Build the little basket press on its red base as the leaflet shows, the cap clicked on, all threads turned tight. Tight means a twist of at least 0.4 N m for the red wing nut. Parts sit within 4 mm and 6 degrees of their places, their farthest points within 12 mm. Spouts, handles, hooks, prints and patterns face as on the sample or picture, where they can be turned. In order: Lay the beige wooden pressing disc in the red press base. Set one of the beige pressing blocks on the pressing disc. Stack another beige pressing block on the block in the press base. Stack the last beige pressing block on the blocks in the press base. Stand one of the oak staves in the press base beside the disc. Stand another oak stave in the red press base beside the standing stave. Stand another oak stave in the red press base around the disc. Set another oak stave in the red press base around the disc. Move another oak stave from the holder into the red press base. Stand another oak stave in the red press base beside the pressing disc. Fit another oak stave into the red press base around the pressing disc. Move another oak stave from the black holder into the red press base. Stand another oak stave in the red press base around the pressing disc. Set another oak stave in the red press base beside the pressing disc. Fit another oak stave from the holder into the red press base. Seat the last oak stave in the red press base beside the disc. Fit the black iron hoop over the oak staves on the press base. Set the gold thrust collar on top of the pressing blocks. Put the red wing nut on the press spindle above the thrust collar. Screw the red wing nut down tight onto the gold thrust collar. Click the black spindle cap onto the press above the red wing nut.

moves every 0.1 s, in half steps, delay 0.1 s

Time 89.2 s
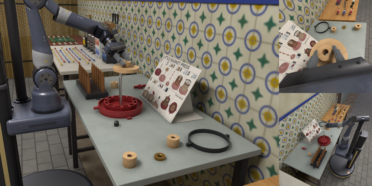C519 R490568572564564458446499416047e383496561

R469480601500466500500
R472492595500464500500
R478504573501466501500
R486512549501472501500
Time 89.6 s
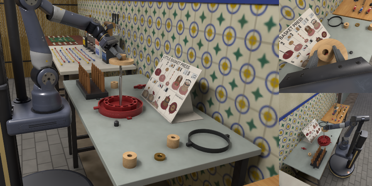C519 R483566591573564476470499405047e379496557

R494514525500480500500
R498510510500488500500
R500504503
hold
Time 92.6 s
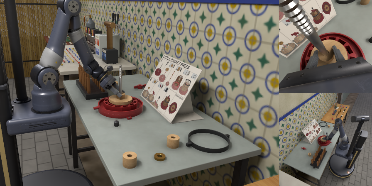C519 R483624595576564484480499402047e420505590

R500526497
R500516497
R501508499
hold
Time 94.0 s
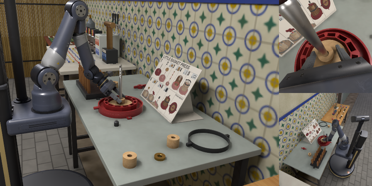C519 R483629595576563484480499402067e424508593

R466470499
R451458492500502500500
R446462469500506500500
R452480432500510500500
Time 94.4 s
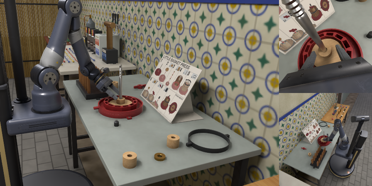C519 R475621594576563483479499402067e412502587

R477498406500512500512
R508506398500514500500
R538508401500514500500
R558506407500514500500
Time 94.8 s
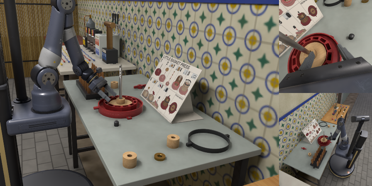C519 R473621574574563476470500405079e415501578

R569506415500514500500
R576504420500514500500
R578504423499514501500
R581502426500514500500
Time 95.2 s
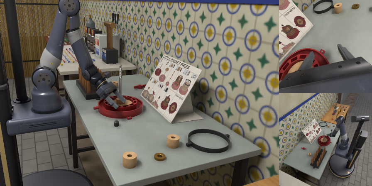C519 R488622556570564469460500408079e425504569

R583502424500514500500
R578504423499514499500
R575504423499514499500
R574506421500514500500
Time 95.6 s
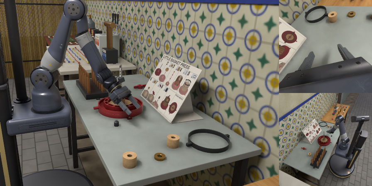C519 R505623539567564462451499413079e434508562

R573506420500514500500
R573504420500514500500
R573504420500514500500
R574504421500514500500
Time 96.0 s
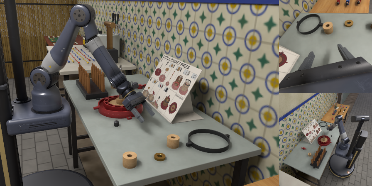C519 R521625521562564455442499419079e443515554

R575506423500514500500
R574504424499514499500
R570504428499514499500
R561504439500514500500
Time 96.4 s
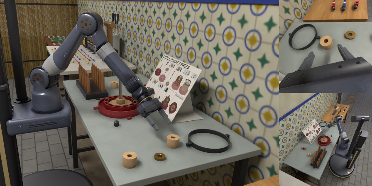C519 R537626504557564448433499426079e452525547

R545504454500514500500
R525502477500510500500
R509500492500506500500
R501498499
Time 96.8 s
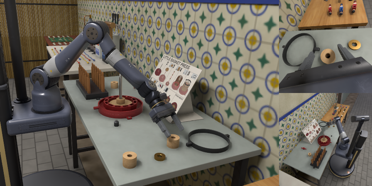C519 R546628495551565444427499432079e457530545

hold
hold
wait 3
R499496501
hold
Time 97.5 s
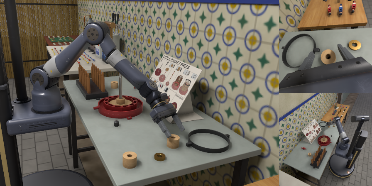C519 R546628495551565443426499432079e457530545

hold
hold
R497512500499502499500
R496528501
R496542501
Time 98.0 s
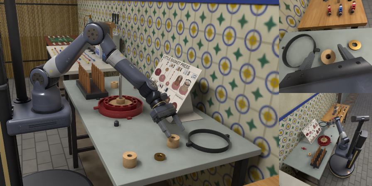C519 R546629496551564443426499433079e458532545

R499548501500500500485
R500540500
R500524500
R497510500
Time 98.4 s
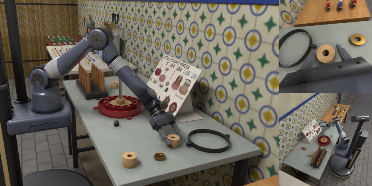C519 R546639496551564443426499433064e462537544

R497502500
hold
R499498501500500500482
hold
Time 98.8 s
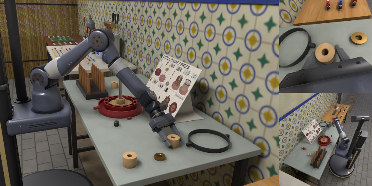C519 R545640496551564443426499433064e462537544

hold
hold
R499496499
R497484500500502500493
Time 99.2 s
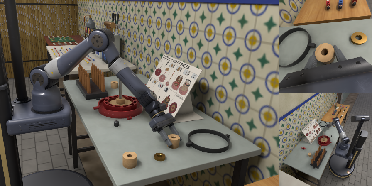C519 R545639496551564443426499433052e462537544

R496466504500504500500
R484444521500512500504
R469430540500518500500
R459430558500520500500
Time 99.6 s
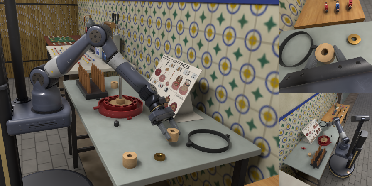C519 R542629500546564439421499439052e457530549

R453438570500518500500
R449444577500518500500
R449446577500518500500
R449446577500516500500
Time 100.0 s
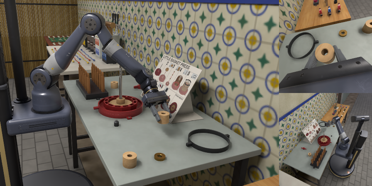C519 R532616516538564433413499450052e449519560

R447446575500516500500
R447446575500518500500
R450446575501518501500
R451444574501516501500
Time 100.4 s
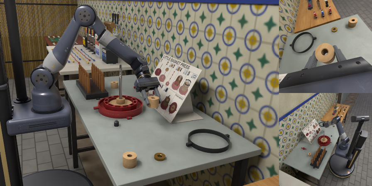C519 R521604533529564429408499461052e439511569

R450442575500516500500
R450442575500518500500
R450442575500518500500
R451442574500518500500
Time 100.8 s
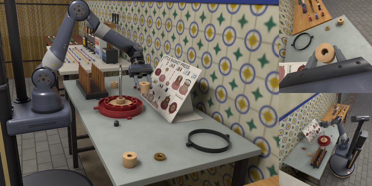C519 R510592549520564426404499473052e430507575

R451442577500518500500
R451444577500518500500
R449448577500516500500
R447452578500516500500
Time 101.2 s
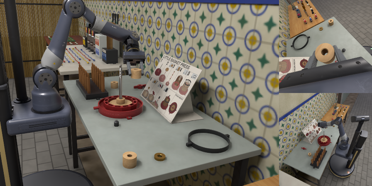C519 R499580566511564424401500485052e423504580

R446456579500518500500
R444462581500518500500
R443470579499518501500
R449482571499520501500
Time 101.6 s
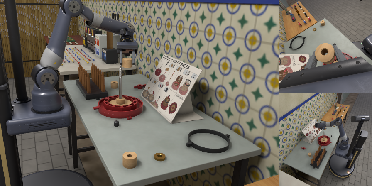C519 R487571584501564423400500498052e420504585

R457492560500520500500
R472500535500516500500
R487506515500510500500
R496506504500506500500
